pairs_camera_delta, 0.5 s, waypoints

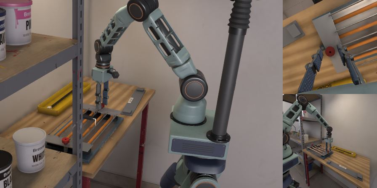R -189 42 1721, -7 92 39, -41 33 -85, 48. Base. Camera 795, 7 -92 -39

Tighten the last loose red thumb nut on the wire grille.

position x=+4 y=-67 z=-28 rotation rx=+3.8 ry=-2.0 rz=+5.4 grip=+40
